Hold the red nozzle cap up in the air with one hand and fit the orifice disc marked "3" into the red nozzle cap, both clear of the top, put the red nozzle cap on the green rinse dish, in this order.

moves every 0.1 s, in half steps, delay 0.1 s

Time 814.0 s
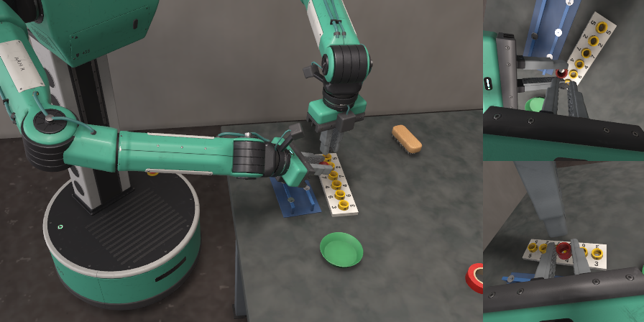C543 R555697464582544538542500409023e418656438 L556684464500600500591500542014e540622556

hold
L494512501499502498500
L491526501
L494528501500502500500
L497518502
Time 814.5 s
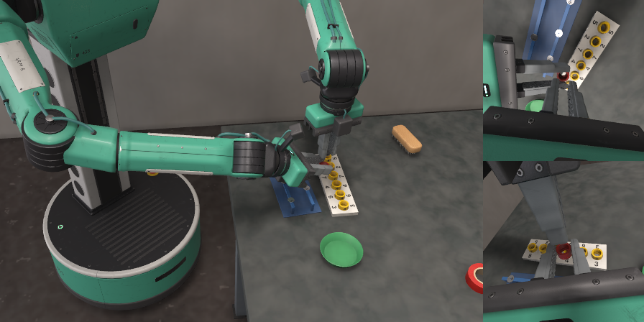C543 R556697464582544538542500409023e418656439 L555689464500600500591500540014e540625556

L498508501
hold
hold
hold
L497512502
L497524502
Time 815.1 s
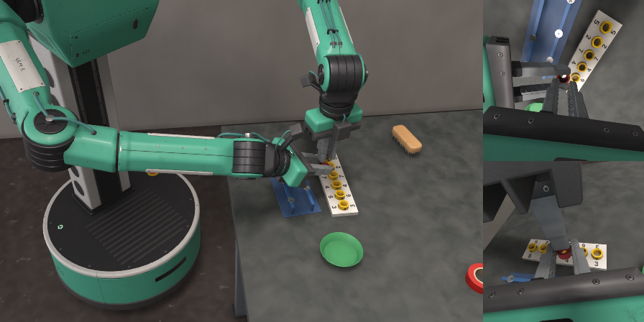C543 R556697464582544538542500409023e418656439 L555690464500600500592500540014e540625556

L497524502
L498514501
hold
hold
L497498502
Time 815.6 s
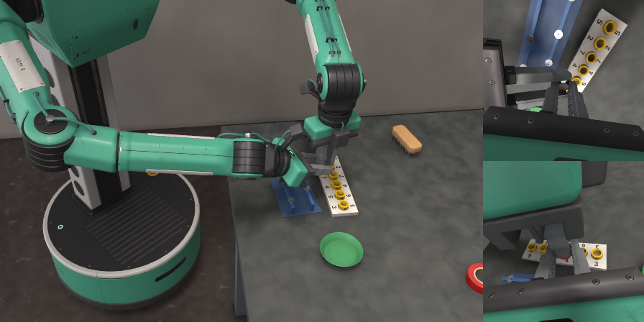C543 R556697464582544538542500409023e418656439 L555695464500600500592500540014e540628556

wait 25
L499498503
hold
hold
L498496501
hold
hold
hold
L497498502500502500500
L497500502500504500500
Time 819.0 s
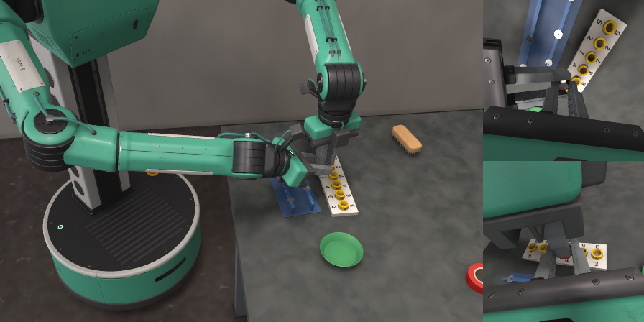C543 R556697464582544538542500409023e418656439 L555695464500600500592500540014e540628556

hold
L498498501
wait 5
L498498501500500500506
hold
hold
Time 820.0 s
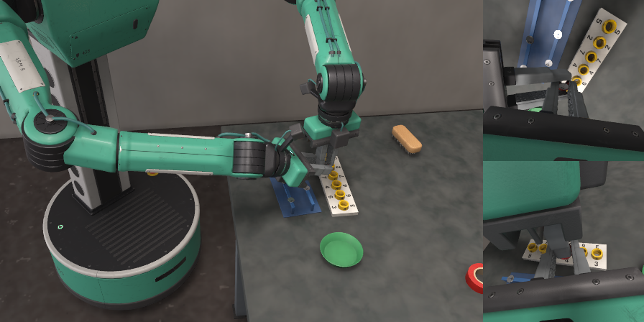C543 R556697464582544538542500409023e418656439 L555695464500600500592500539016e540628556

L497498502
L497492502
L498484501
L498472501
L497460502e494478494
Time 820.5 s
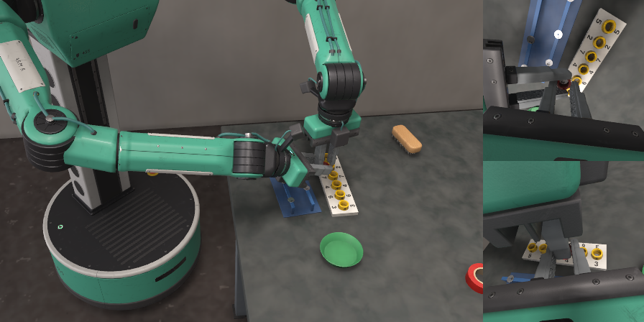C543 R556697464582544538542500409023e418656439 L555693464500600500592500539020e540627556

L498454504
L499454503
L498466501
L498482501
hold
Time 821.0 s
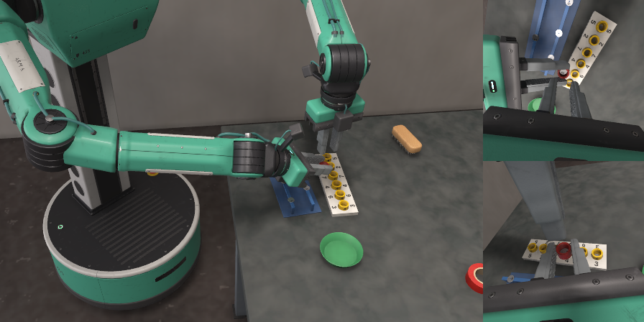C543 R556697464582544538542500409023e418656438 L555683464500600500592500539020e540622556

hold
hold
R498498485498506501500 L507490512
R499500463498510501500 L520480523
R503502442499514498500 L527474530
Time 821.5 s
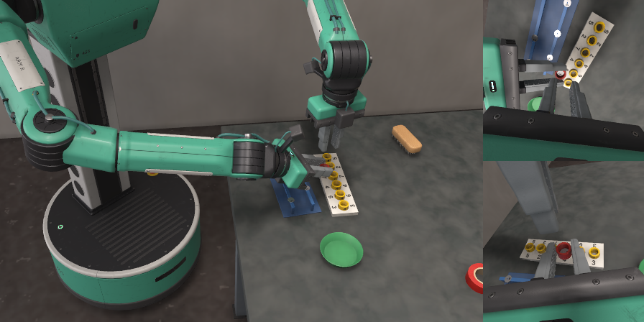C543 R556697460583544534538500408023e418655438 L557681466500600500592500539020e541621559

R505506430499516498500 L528474532
R505506418500518500500 L530474531
R505508411500522500500 L530472531
R504514409500522500500 L527474530e506490515
R503518412500522500500 L525478527e503488510
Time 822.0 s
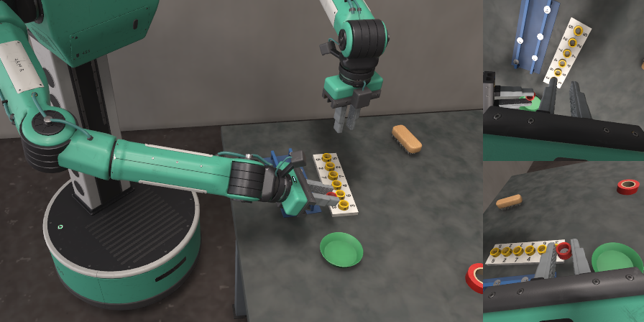C543 R558700440587544521523500403023e417656438 L564675473500600500592500539020e544619564

R503522424500520500500 L514486515
R502524436499516498500
R501524451499512498500 L497496502
R499518463500510500500
R499506482
